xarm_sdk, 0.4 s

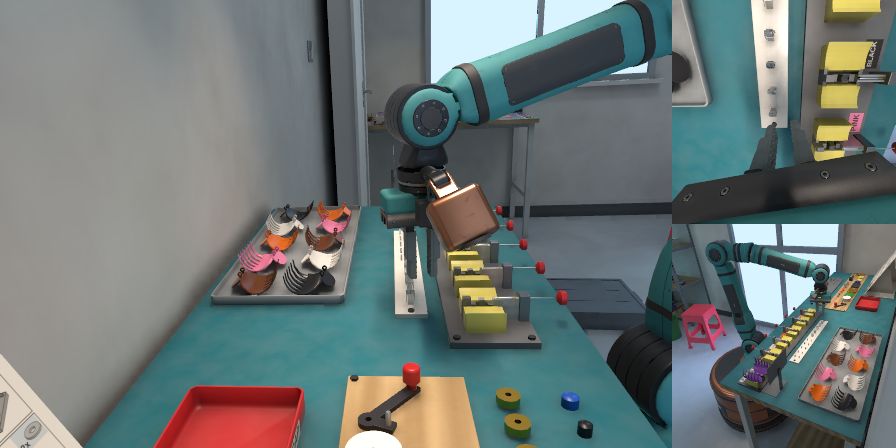R 492 -67 70, 0 0 -100, -98 20 1, 20. Camera 826 580 365, -29 -91 -29, -95 32 -5
arm.set_servo_cartesian([492.4, -66.7, 69.7, 179.7, 0.2, -101.3])
arm.set_gripper_position(153)

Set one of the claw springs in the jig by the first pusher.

arm.set_servo_cartesian([503.6, -81.6, 59.9, 179.9, 0.2, -114.5])
